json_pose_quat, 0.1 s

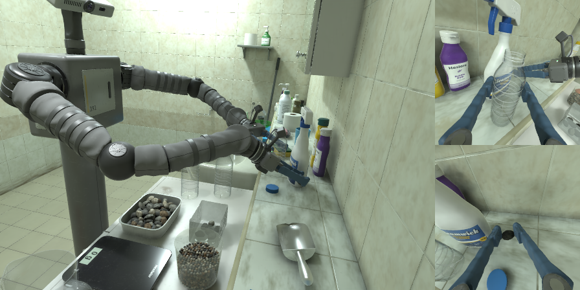R 843 -60 66, 83 27 -49, 31 -95 0, 27. L 761 83 108, 72 -65 -23, -67 -74 1, 61. Camera 724 -891 430, -18 93 -32, 98 21 6
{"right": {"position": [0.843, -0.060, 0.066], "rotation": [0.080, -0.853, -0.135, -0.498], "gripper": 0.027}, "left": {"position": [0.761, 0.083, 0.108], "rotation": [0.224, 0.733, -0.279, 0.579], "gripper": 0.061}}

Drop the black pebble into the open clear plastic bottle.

{"right": {"position": [0.806, -0.065, 0.118], "rotation": [0.084, -0.855, -0.148, -0.489], "gripper": 0.026}, "left": {"gripper": 0.057}}
